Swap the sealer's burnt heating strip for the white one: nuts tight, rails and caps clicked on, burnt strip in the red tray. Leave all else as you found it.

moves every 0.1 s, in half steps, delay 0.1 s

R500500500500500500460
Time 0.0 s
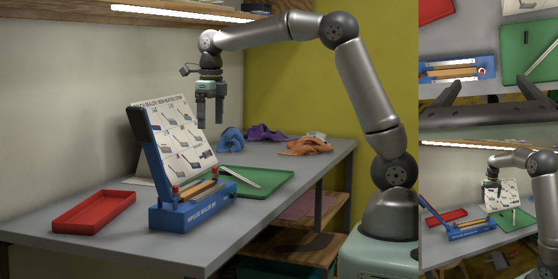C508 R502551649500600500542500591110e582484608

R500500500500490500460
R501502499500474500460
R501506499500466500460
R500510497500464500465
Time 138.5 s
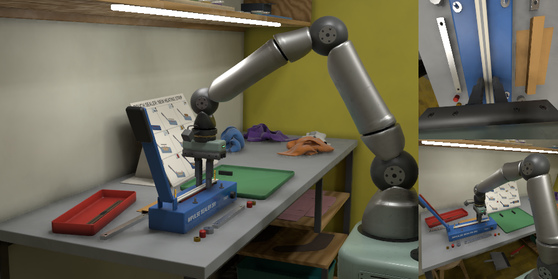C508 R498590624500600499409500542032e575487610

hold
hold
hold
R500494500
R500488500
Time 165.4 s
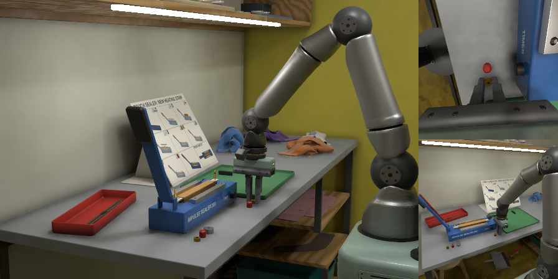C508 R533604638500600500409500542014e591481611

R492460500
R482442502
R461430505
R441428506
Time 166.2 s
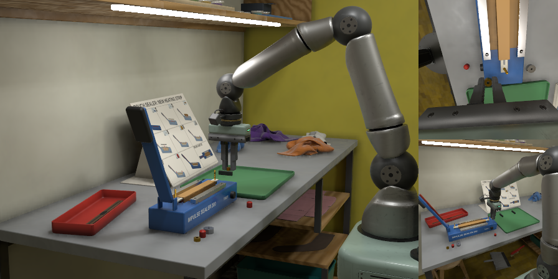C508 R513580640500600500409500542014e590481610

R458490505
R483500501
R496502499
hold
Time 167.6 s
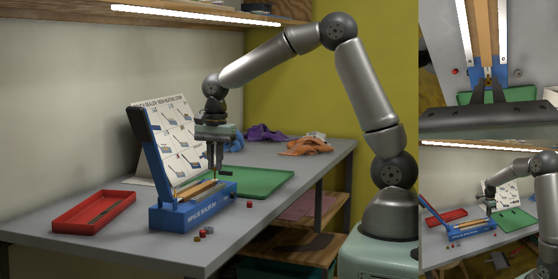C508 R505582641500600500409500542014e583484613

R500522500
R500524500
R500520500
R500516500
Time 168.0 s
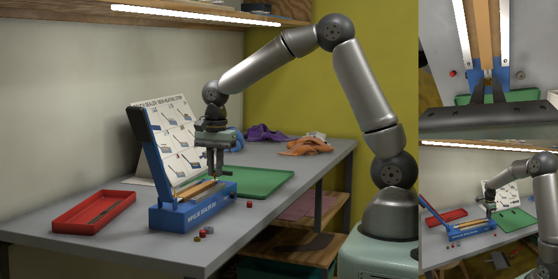C508 R505586641500600500409500542014e581485614

R500512500
R500506500
hold
hold
R500500500500500500519
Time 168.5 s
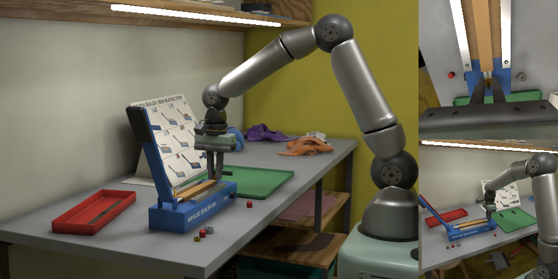C508 R505588641500600500409500542014e580486614

hold
hold
hold
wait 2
R500490500
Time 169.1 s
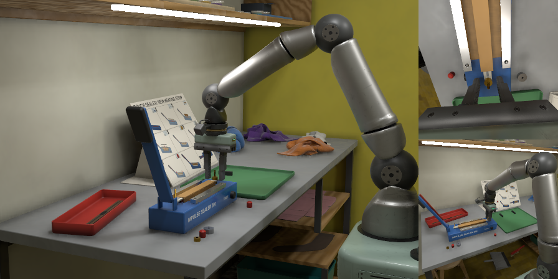C508 R505588641500600500409500542033e580486614

R500476500
R500462500
R500456494
R503462467
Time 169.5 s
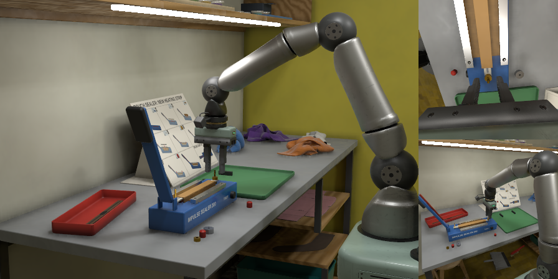C508 R505582641500600500409500542033e582485613

R503472438
R501488415
R500502405
R496510400
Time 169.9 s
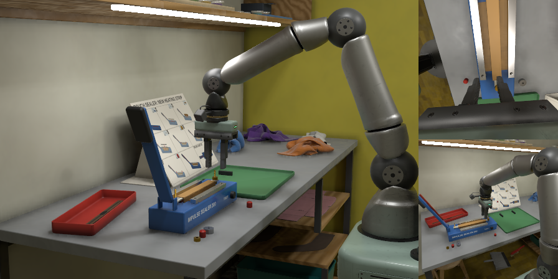C508 R506578626500600500409500542033e586482608

R494514400
R492518401
R490520404
R485522403
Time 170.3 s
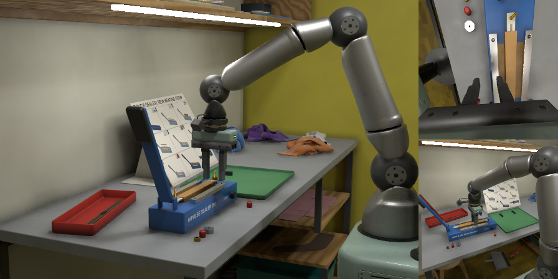C508 R504581604500600500409500542033e586482603

R484524405e473510470
R484528405
R481530405
R477532409
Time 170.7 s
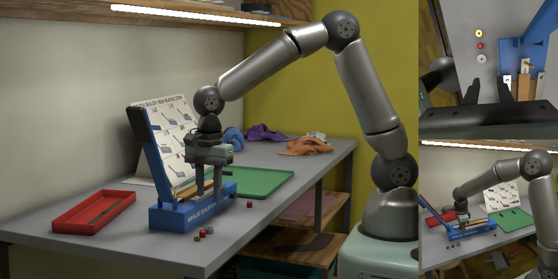C508 R500587582500600500409500542033e580484597

R477536412
R479540425
R482540443
R490528469
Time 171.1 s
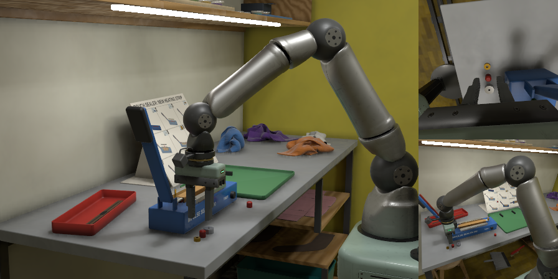C508 R495595564501600501409500542033e570490591

R497514489
R499504499
hold
hold
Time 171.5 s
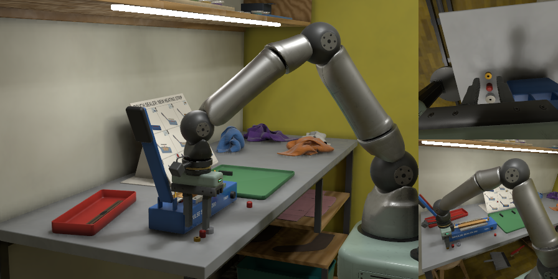C508 R494598562500600500409500542033e567492589

R500516500
R500532500
R500532500
R500524500
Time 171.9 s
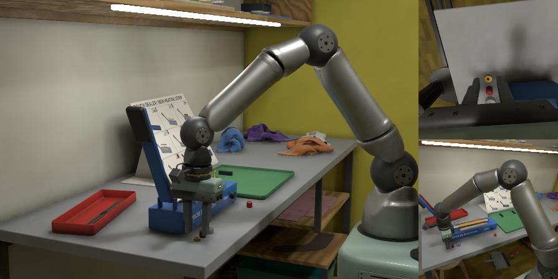C508 R494603562500600500409500542033e565493589

R501516501
R500510500
R500504500
hold
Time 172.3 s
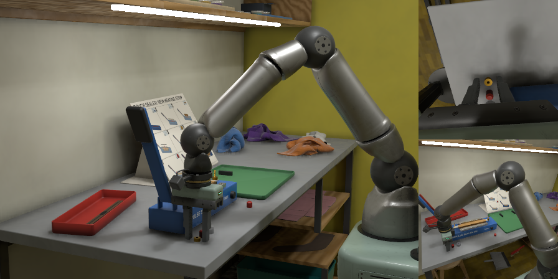C508 R494606562500600500409500542033e563494588

R500500500500500500467
R500500500
hold
hold
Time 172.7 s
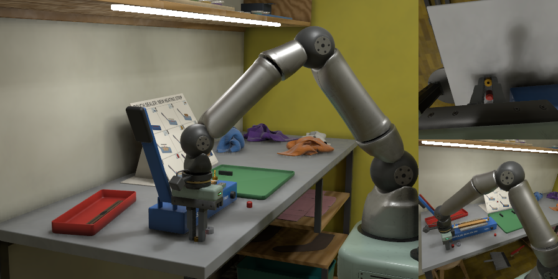C508 R494606562500600500409500542014e563494588

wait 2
R500494500
R500490500
R500484500
R500478500
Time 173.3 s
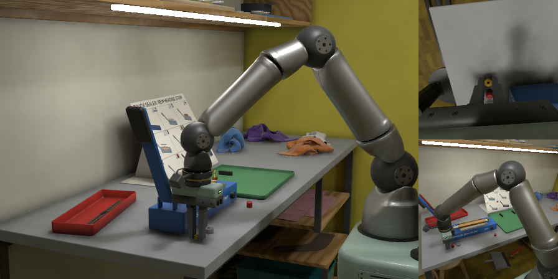C508 R494604562500600500409500542014e564494588

R503458503
R503438508
R505420521
R507414536
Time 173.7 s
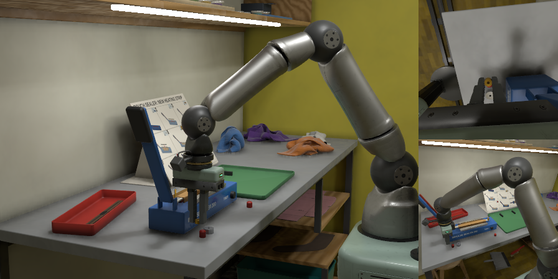C508 R495593563500600500409500542014e568491590

R504422555
R495436571
R470462575
R446486572
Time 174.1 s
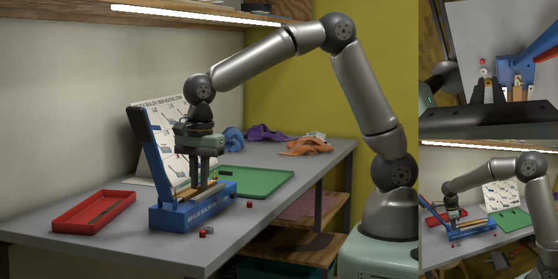C508 R494577576500600500409500542014e577486595

R435504554
R441510530
R460510512
R482506505
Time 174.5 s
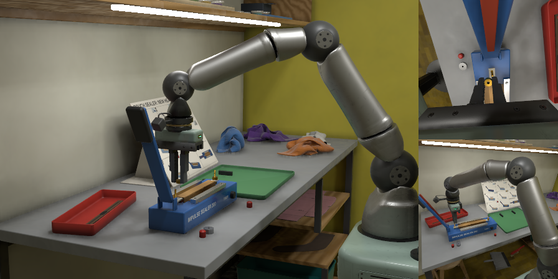C508 R482578586501600500409501542014e568491598

hold
hold
hold
R499506499
R499514499
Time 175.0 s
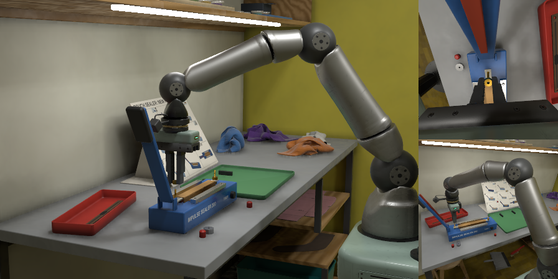C508 R480578587500600500409500542014e566492598

R501514499
R503510500
R500510500
R500512500
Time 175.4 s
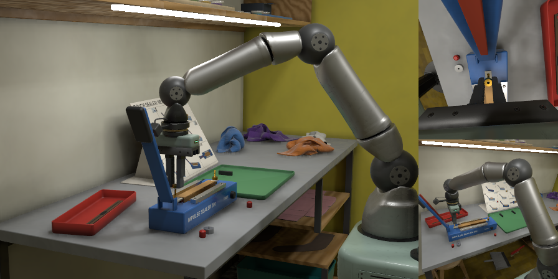C508 R481581586500600500409500542014e565492598

R500516500
R500520500
R500522500
R500522500
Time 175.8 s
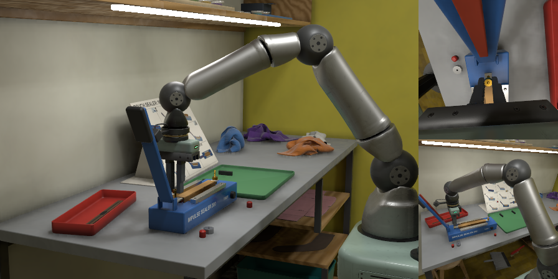C508 R480584586500600500409500542014e564493598

R500518500
R500512500
R500506500
hold
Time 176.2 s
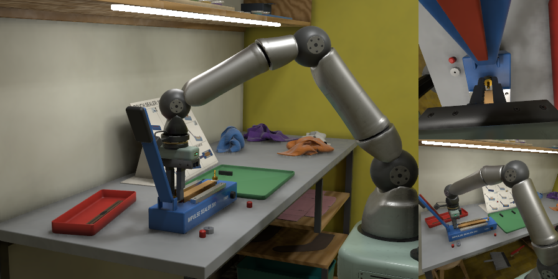C508 R480588586500600500409500542014e563494598

hold
R500500500500500500519
hold
hold
